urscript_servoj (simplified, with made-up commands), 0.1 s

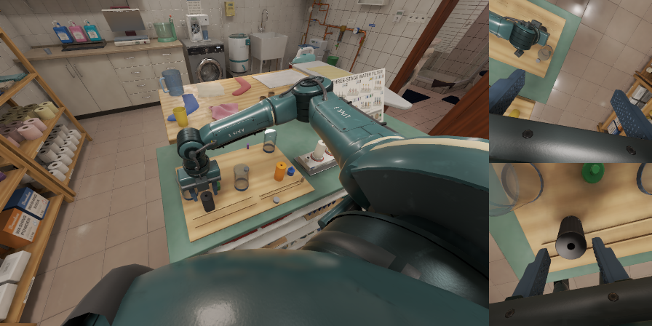R joints 86 34 -103 106 -97 76 86, 420 -112 104, 0 1 -100, -22 -98 -1, 54. L joints 150 3 -120 56 151 -107 47, 416 29 569, 0 0 -100, 0 100 0, 110. Torso joints 494. Base. Head -34 46. Camera 96 -45 563, 57 -39 -72, -57 -82 0
right: servoj([1.5069, 0.5952, -1.8047, 1.8527, -1.7007, 1.3196, 1.5018])
right: rq_move(129)
left: servoj([2.6126, 0.0476, -2.0953, 0.9844, 2.6426, -1.8706, 0.8147])
left: rq_move(0)
set_torso([0.494])
set_base([0.000, 0.000, 0.0000])
set_head([-0.6010, 0.7997])

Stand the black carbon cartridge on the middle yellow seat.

right: servoj([1.4690, 0.5878, -1.8231, 1.8248, -1.7373, 1.2876, 1.4849])
left: servoj([2.6128, 0.0484, -2.0953, 0.9852, 2.6425, -1.8704, 0.8148])
set_head([-0.5982, 0.7970])
